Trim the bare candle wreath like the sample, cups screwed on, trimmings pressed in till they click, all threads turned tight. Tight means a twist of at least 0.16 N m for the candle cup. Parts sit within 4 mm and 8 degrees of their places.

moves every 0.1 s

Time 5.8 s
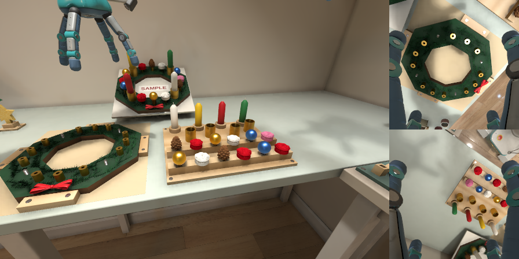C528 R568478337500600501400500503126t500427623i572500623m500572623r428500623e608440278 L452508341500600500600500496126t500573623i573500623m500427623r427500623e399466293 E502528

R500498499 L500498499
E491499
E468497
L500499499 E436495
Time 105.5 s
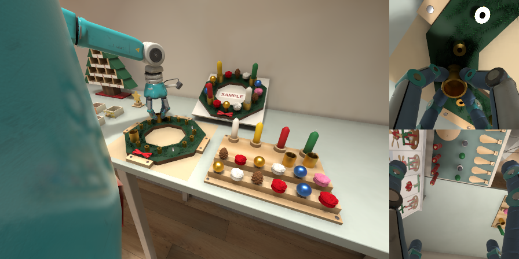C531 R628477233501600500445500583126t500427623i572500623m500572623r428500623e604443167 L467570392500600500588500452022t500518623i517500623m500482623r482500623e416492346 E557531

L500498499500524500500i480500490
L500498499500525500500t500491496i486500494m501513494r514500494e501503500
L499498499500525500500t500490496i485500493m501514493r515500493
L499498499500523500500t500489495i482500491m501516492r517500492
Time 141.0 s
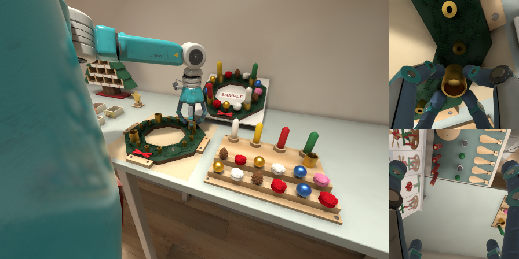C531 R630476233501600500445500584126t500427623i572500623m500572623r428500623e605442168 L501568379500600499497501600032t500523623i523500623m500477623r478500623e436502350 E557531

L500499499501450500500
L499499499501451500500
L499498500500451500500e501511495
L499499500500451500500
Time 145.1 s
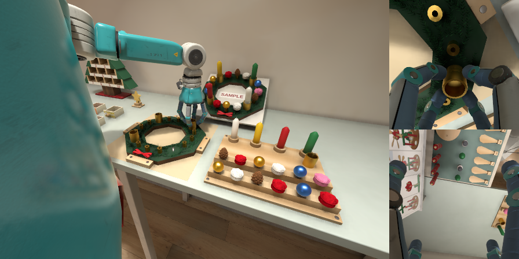C531 R629476233501600500445500584126t500427623i572500623m500572623r428500623e605442168 L501568379500600500517500599030t500522623i521500623m500479623r477500623e436501351 E557531

L500499499501451500500t500501500m500498500
L499499499500451500500t500501500m500498500
L499498499500450500500
L499499500501450501500i501500500r499500500
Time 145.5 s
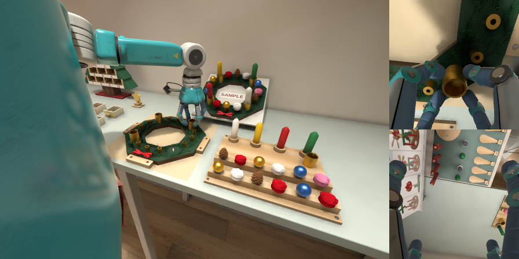C531 R629476233501600500445500584126t500427623i572500623m500572623r428500623e605442168 L501568379500600500445500584033t500523623i523500623m500477623r477500623e435505349 E557531

L499499500501451501500
L500499499500451500500
L500498500500451500500e501512494
L499499499500454500500
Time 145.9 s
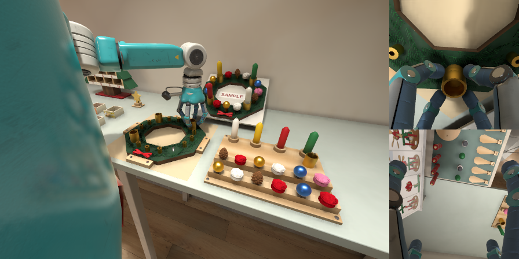C531 R629476233501600500445500584126t500427623i572500623m500572623r428500623e605442168 L501568379500600499403500525033t500523623i524500623m500477623r476500623e436509347 E557531

L499499499501471500500
hold
L499498500500499500500
L499499500
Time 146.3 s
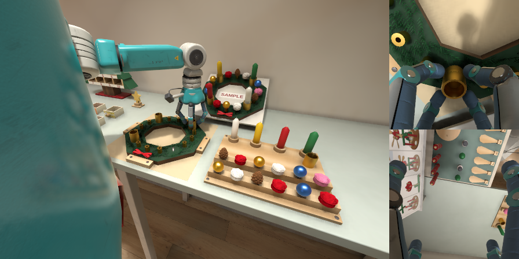C531 R630476233501600500445500584126t500427623i572500623m500572623r428500623e605442168 L501568379500600500400500508033t500523623i524500623m500477623r476500623e436511347 E557531

hold
Lt500495500i495500500m500504500r504500500
L500498500500501500500
L500498500500503500500t500494500i494500500m500505500r505500500
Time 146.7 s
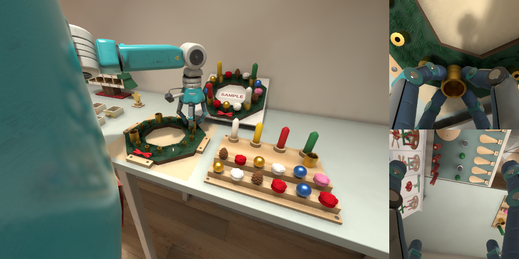C531 R629476233501600500445500584126t500427623i572500623m500572623r428500623e605442168 L501568379500600499400500509027t500519623i520500623m500479623r479500623e436511347 E557531

L499499499500506500500t500494500i494500500m500505500r505500500
L499499499500509500500t500500499i499500500m500501500r505500500
L499499500500514500500t500496498i494500497m500505498r504500498
L500499500500520500500t500491495i488500494m500513494r511500494
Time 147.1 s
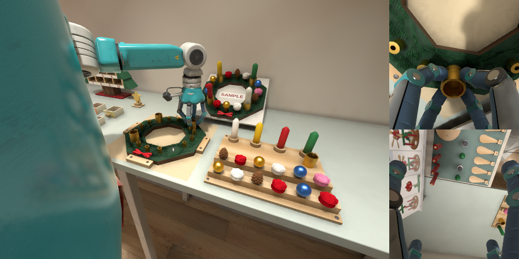C531 R630476233501600500445500584126t500427623i572500623m500572623r428500623e605442168 L501568379500600500404500527024t500518623i518500624m500480624r481500623e436510347 E557531

L500499499500532500500t500490495i486500493m500515493r513500493
L500499499500542499500t500491496
L499498499499547499500r512500495
L499498499499548500500
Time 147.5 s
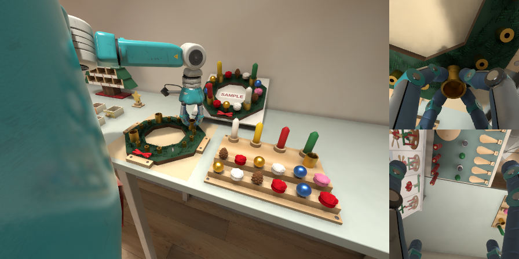C531 R629476233501600500445500584126t500427623i572500623m500572623r428500623e605442168 L501569379500600499438501578023t500517623i518500623m500481623r482500623e436506349 E557531

L500498500500548500500
L499498500500548500500
L499498500500548499500
L499498500499548499500
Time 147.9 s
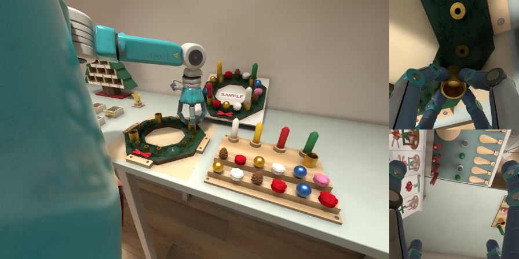C531 R629476233501600500445500584126t500427623i572500623m500572623r428500623e605442168 L501569379500600500506500600023t500517623i518500623m500481623r482500623e435502350 E557531

L499498499499548500500
L499498499500548500500
L499498499500548500500
L499498499500545500500t500491496i486500494m500514493r513500494
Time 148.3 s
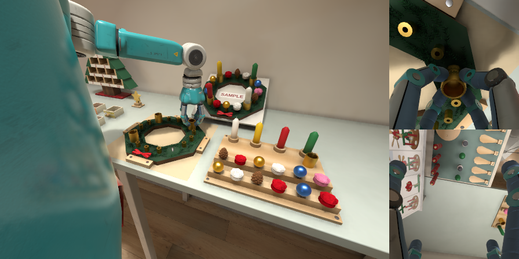C531 R629476233501600500445500584126t500427623i572500623m500572623r428500623e605442168 L501569379500600500570501571023t500517623i518500623m500481623r482500623e436499351 E557531

L499498500500528500500i485500493m500515492r514500493
L499498500500510500500t500490495m500516492
Lt500489495i484500492m500517492r516500492
hold
Lt500492496i488500494m500513494r512500494
